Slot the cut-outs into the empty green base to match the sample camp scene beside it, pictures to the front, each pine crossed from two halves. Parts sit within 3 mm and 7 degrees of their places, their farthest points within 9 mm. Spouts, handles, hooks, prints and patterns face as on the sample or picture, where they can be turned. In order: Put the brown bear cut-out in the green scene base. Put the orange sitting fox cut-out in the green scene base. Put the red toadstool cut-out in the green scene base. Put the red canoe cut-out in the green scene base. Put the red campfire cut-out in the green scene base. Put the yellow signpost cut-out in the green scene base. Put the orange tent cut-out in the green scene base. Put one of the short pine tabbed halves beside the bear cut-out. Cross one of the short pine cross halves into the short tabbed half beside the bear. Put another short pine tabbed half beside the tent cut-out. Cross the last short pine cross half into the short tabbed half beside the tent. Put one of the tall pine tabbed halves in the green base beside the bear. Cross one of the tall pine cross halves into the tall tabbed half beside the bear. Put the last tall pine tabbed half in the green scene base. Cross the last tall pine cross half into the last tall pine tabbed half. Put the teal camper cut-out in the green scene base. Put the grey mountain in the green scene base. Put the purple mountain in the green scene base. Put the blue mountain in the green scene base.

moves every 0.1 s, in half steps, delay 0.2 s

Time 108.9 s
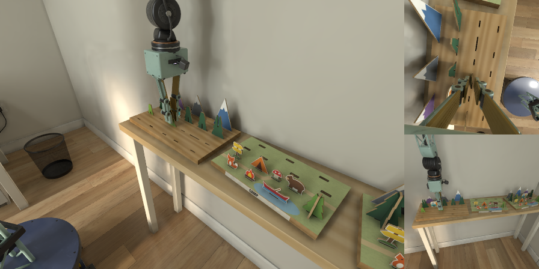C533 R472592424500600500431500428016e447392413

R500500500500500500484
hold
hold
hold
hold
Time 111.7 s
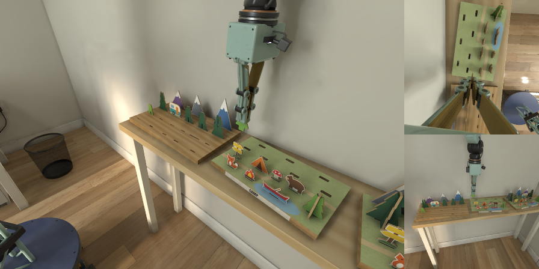C533 R534570384498600501426499433003e460395372

R543550474
R518548489
R503534499499502495500
R499520502
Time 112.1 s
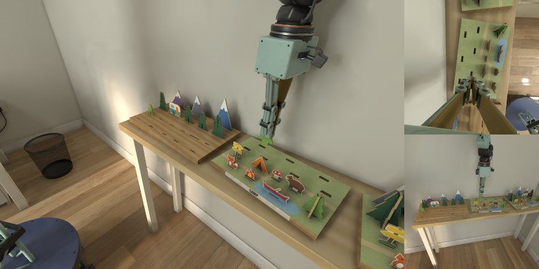C533 R548577374498600501425499434003e467409365

hold
hold
hold
hold
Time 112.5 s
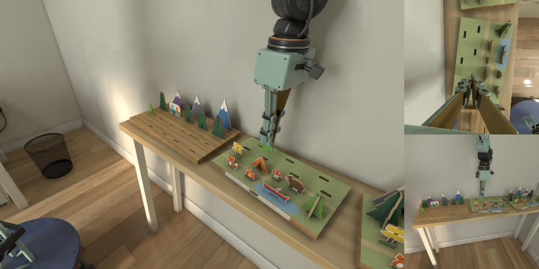C533 R549582374500600500424500435003e468412366

R500514500
R498526499
R498534499
R500528500
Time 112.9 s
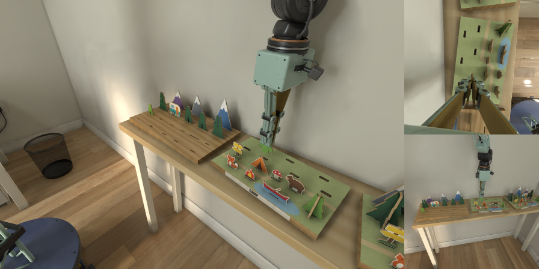C533 R548584374500600500424500435003e468412366

R500524500
R500524500
R499524502
R499524502
